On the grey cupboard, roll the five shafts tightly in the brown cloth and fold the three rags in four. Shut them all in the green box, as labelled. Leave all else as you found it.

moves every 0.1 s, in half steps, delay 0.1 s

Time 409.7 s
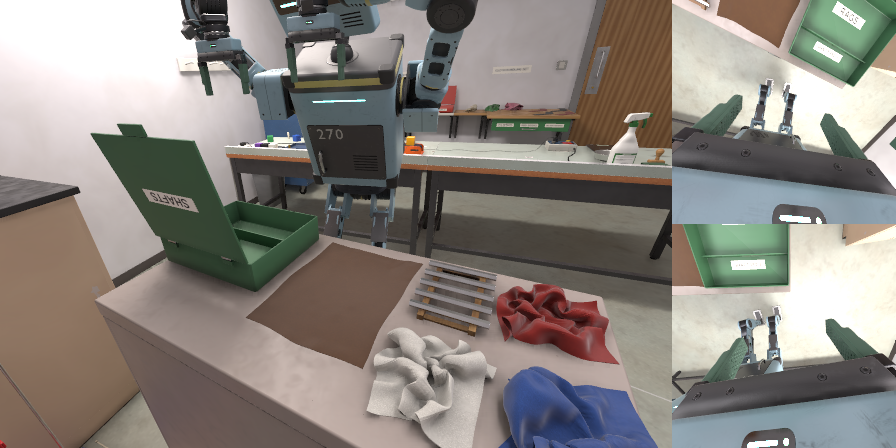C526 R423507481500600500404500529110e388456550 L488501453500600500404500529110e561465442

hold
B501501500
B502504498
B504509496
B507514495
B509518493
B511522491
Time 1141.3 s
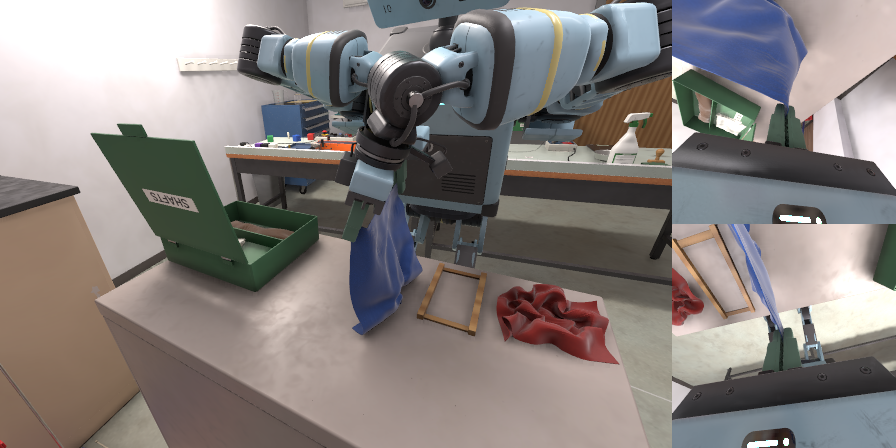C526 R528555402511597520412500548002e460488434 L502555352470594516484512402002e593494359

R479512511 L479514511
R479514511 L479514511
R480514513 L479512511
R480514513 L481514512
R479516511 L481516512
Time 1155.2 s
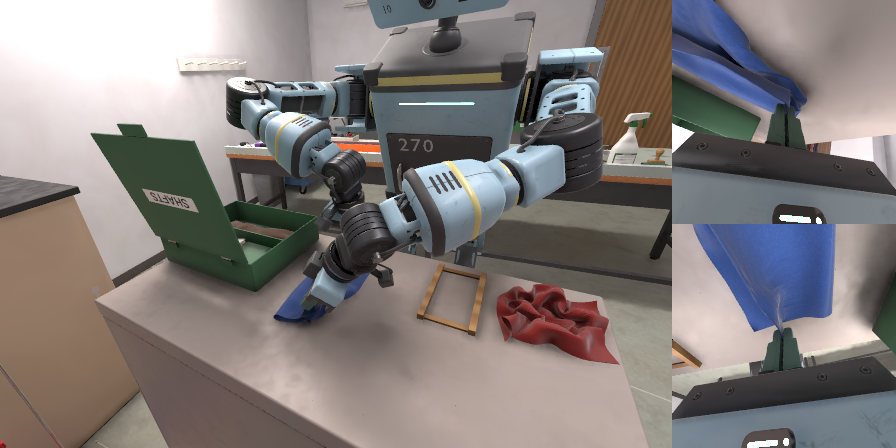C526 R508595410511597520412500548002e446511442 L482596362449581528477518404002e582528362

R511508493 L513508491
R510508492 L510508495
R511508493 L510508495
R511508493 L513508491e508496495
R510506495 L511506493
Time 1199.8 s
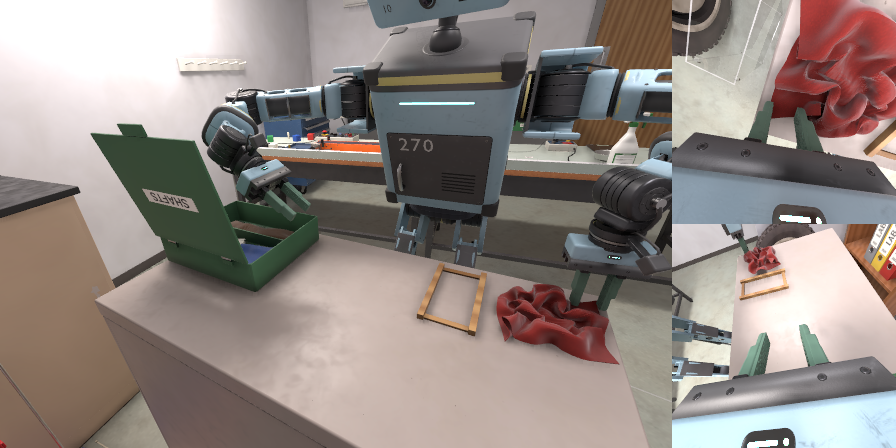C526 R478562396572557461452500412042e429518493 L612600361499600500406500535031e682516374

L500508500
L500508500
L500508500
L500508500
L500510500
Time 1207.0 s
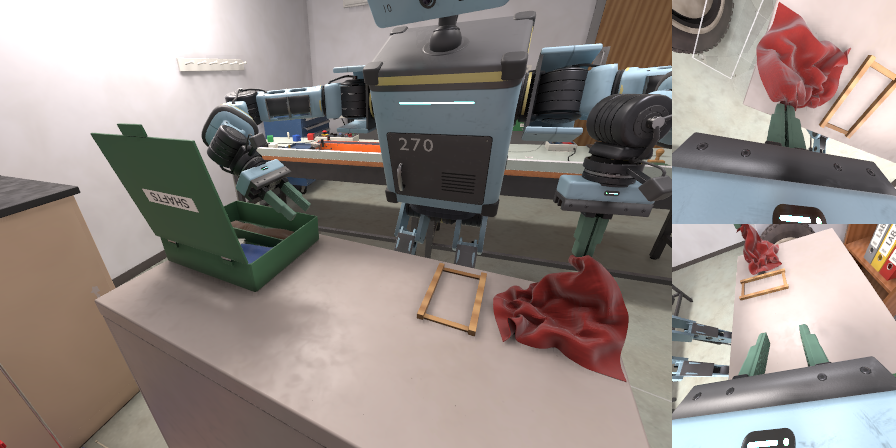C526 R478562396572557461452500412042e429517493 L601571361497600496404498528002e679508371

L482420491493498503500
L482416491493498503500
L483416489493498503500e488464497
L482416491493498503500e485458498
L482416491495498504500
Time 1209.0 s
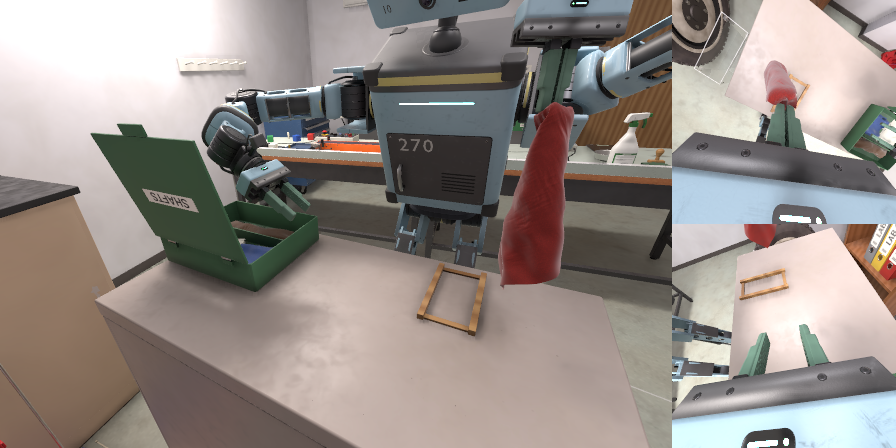C526 R478562396572557461452500412042e429518493 L567513359490598481402494520002e646474364

L434500515
L435498513499498502500
L437498514499496502500e439478504
L435498516e437480505
L435498516502496501500e437484505
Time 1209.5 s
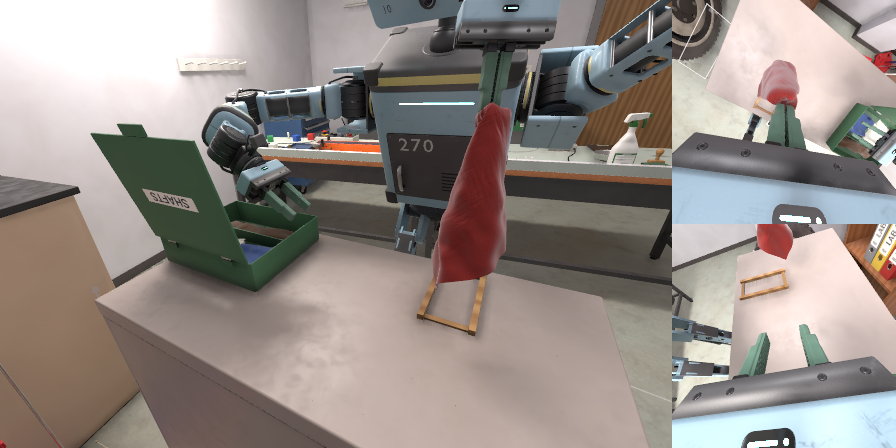C526 R478561396572557461452500412042e429518493 L549512363490598482402493517002e628469364

L434498515
L437500514499498502500
L449506513499498502500
L465510511
L473512509
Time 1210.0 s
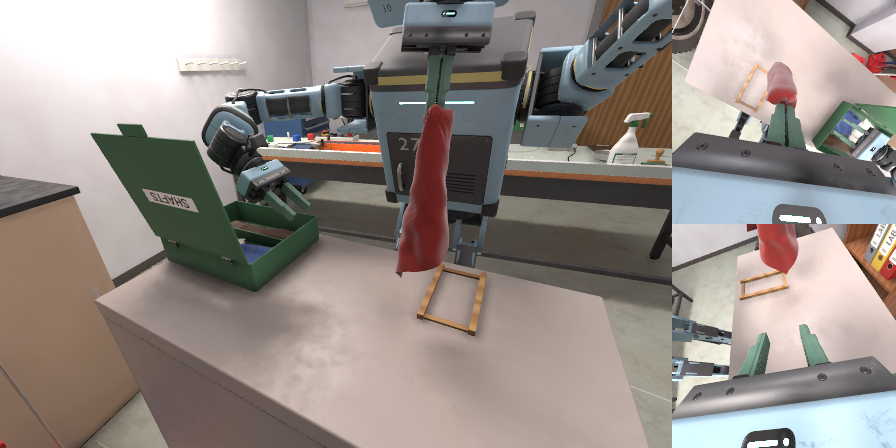C526 R478562396572557461452500412042e429517493 L533513367490598482401493515002e613468365

L471514508
L470516510
L470514510
L470512510e470498510
L473512509
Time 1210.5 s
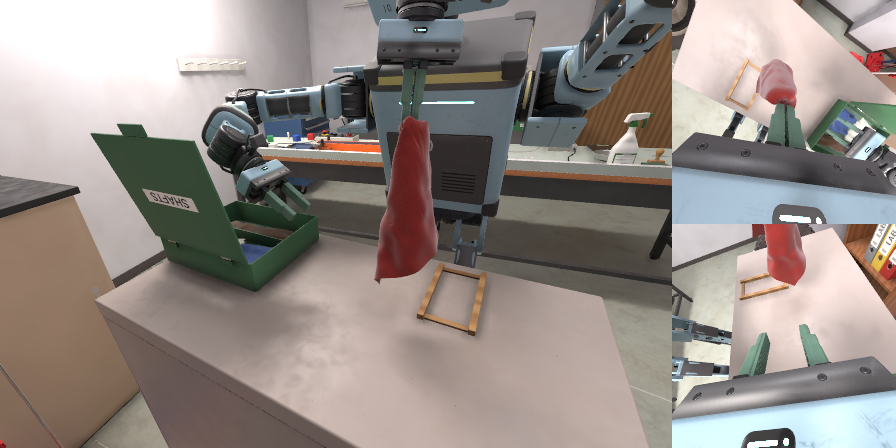C526 R478562396572557461452500412042e429517493 L525517370490598482401493515002e605469367

L482508505
hold
L500500500
hold
hold
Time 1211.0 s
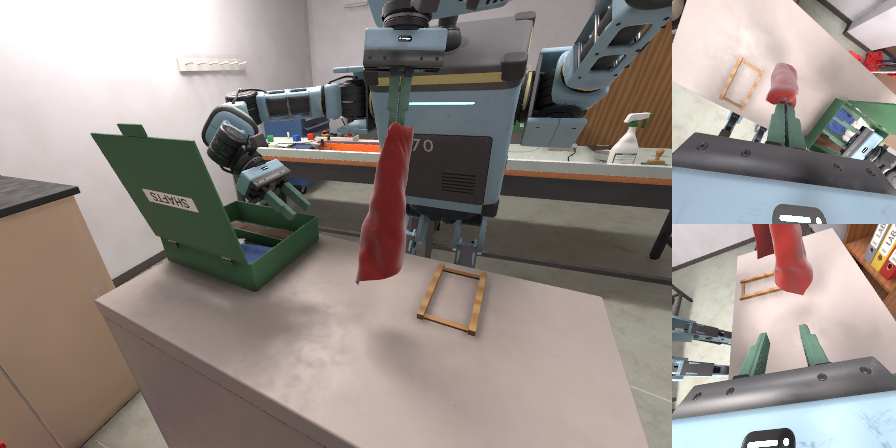C526 R478562396572557461452500412042e429518493 L522518371490598482401492515002e603469367

hold
hold
hold
hold
hold
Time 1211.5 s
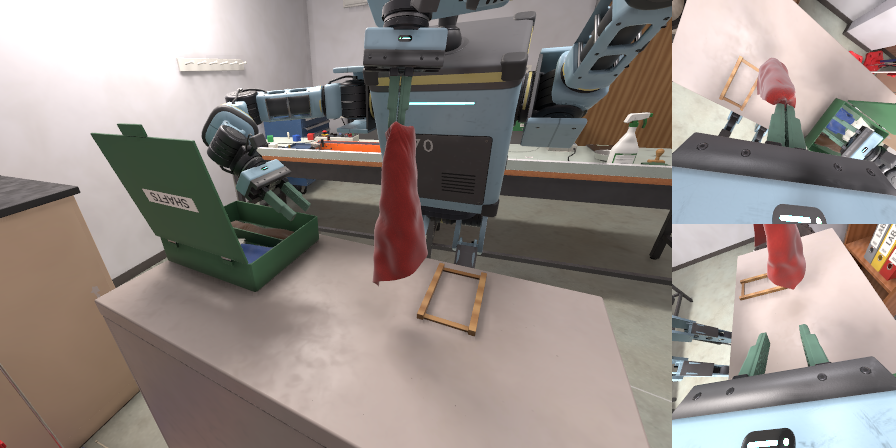C526 R478562396572557461452500412042e429518493 L522518371490598482401492515002e603469367

hold
hold
hold
hold
hold
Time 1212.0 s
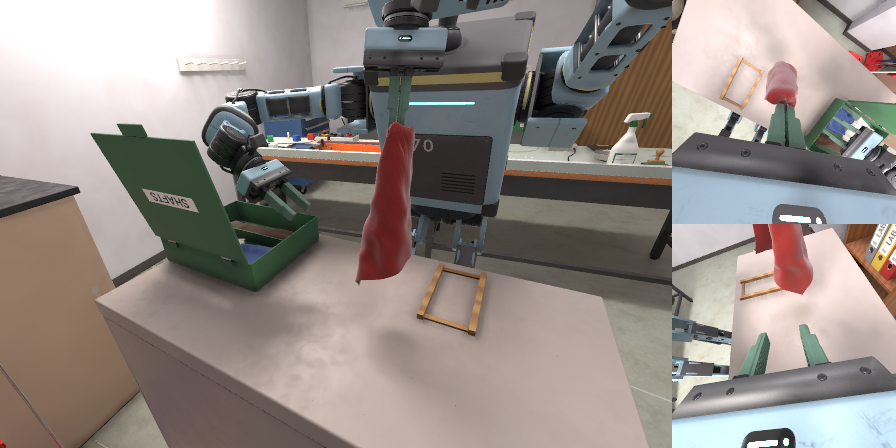C526 R478562396572557461452500412042e429518493 L522518371490598482401492515002e603469367

hold
hold
hold
hold
hold
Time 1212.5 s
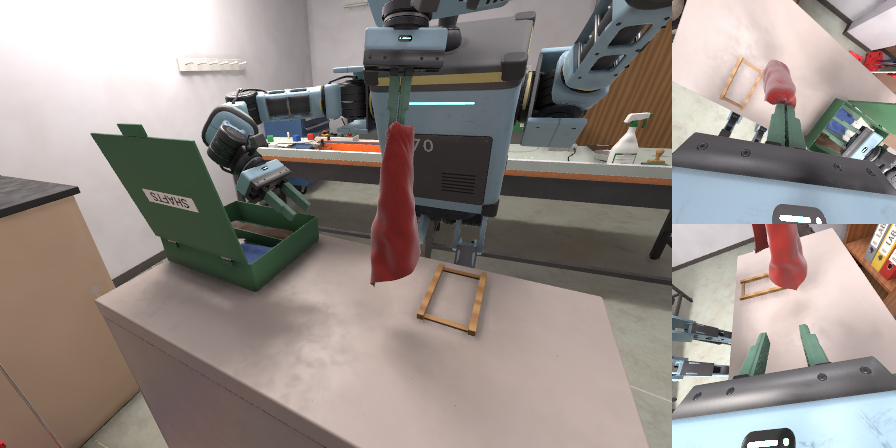C526 R478562396572557461452500412042e429518493 L522518371490598482401492515002e603469367

hold
hold
hold
hold
hold
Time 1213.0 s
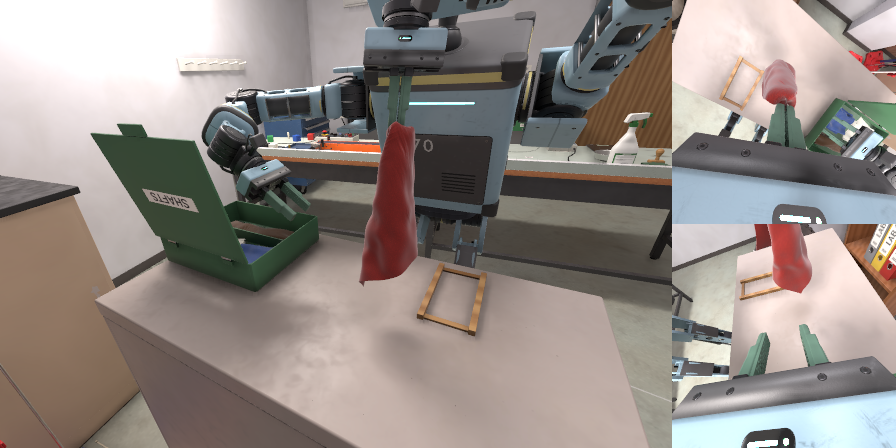C526 R478562396572557461452500412042e429518493 L522518371490598482401492515002e603469367

hold
hold
hold
hold
hold
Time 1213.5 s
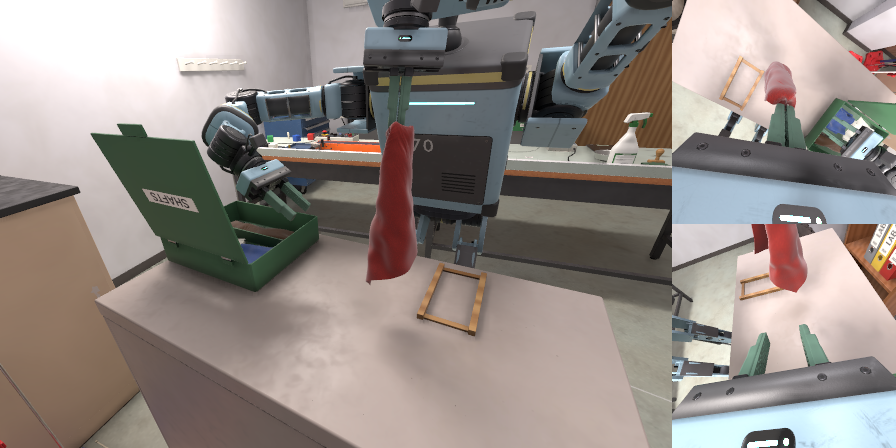C526 R478562396572557461452500412042e429518493 L522518371490598482401492515002e603469367

hold
hold
hold
hold
hold
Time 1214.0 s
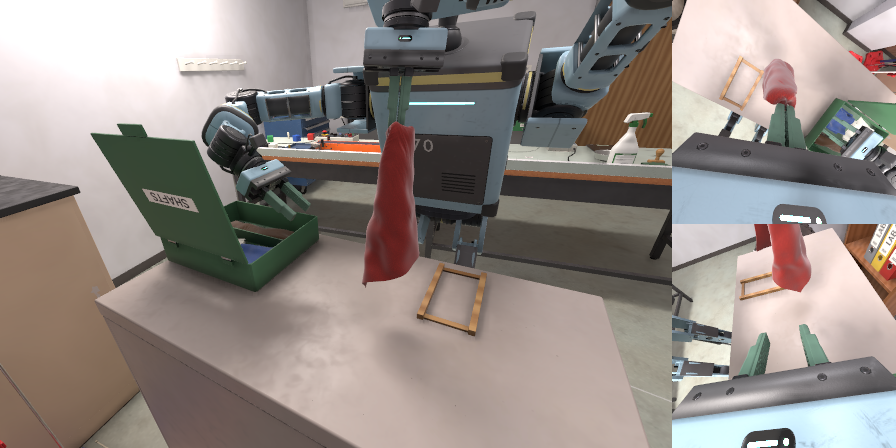C526 R478562396572557461452500412042e429518493 L522518371490598482401492515002e603469367

hold
hold
hold
hold
hold
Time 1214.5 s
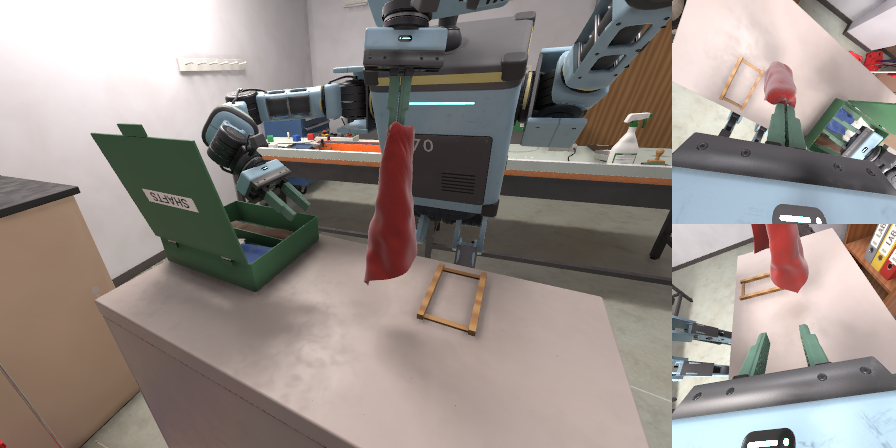C526 R478562396572557461452500412042e429518493 L522518371490598482401492515002e603469367

hold
hold
hold
hold
hold
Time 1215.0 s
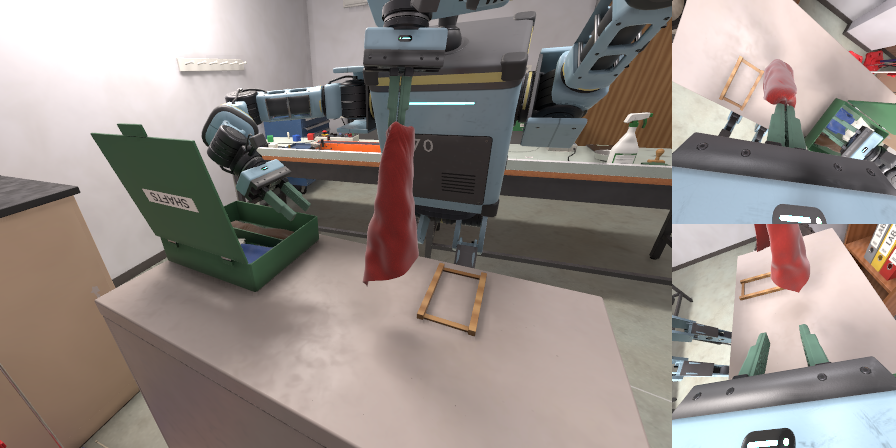C526 R478562396572557461452500412042e429518493 L522518371490598482401492515002e603469367

hold
hold
hold
hold
hold
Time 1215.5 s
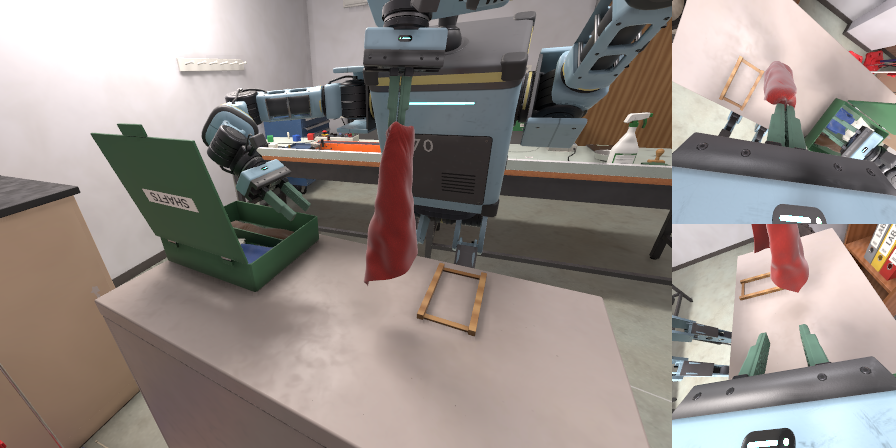C526 R478562396572557461452500412042e429518493 L522518371490598482401492515002e603469367

hold
hold
hold
hold
hold
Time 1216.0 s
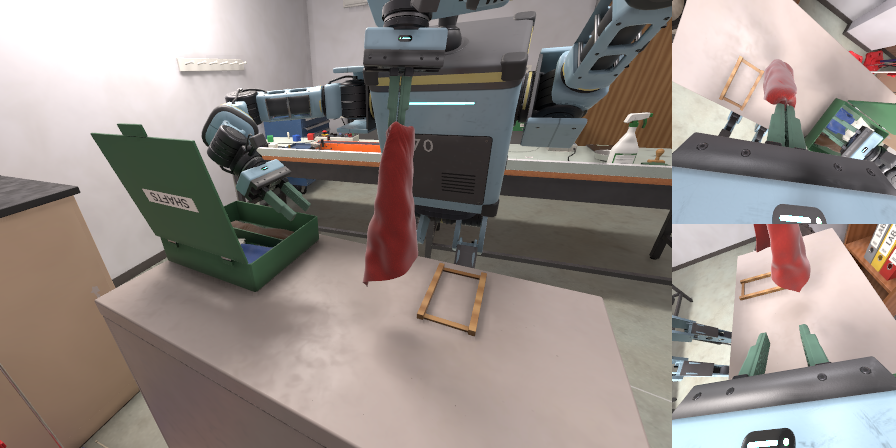C526 R478562396572557461452500412042e429518493 L522518371490598482401492515002e603469367

hold
hold
hold
hold
hold
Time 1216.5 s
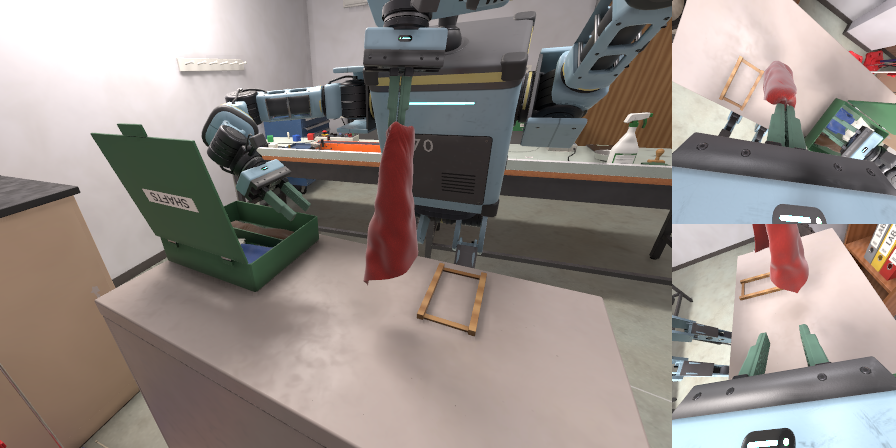C526 R478562396572557461452500412042e429518493 L522518371490598482401492515002e603469367

hold
hold
hold
hold
hold
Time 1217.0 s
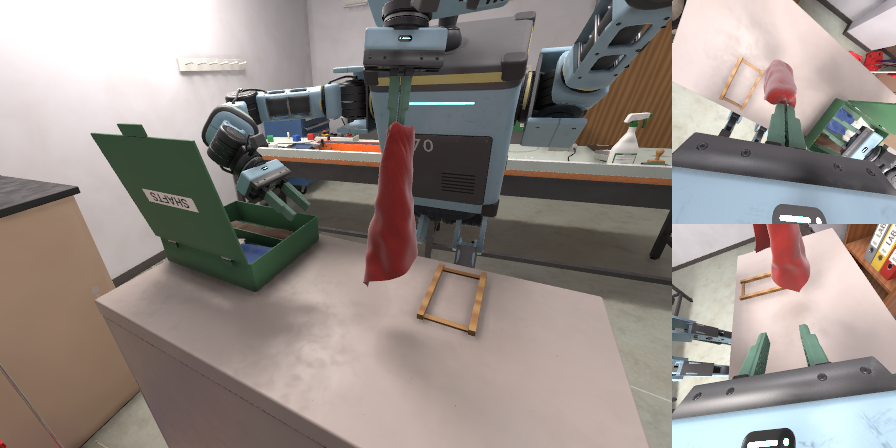C526 R478562396572557461452500412042e429518493 L522518371490598482401492515002e603469367

hold
hold
hold
L503500499499510497500
L506500499499520494500
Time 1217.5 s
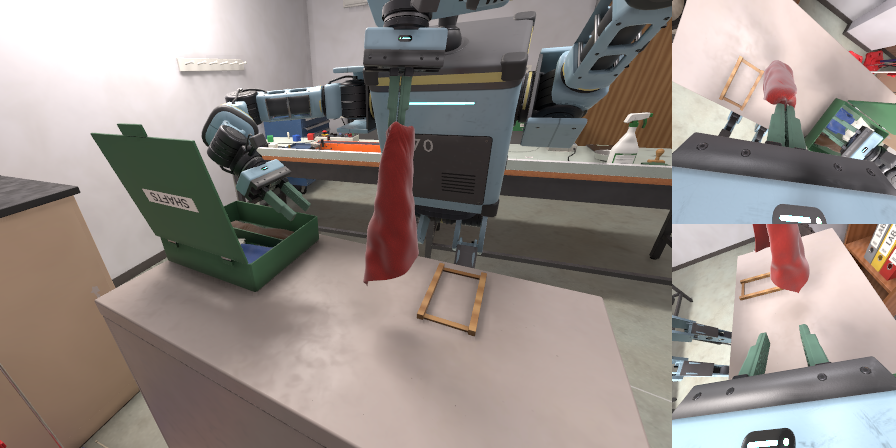C526 R478562396572557461452500412042e429518493 L522518371490598482402493516002e603469367

L506500499499522494500
L506500499500522496500
L507498497500522496500
L507498497499524494500
L504500500497528493500
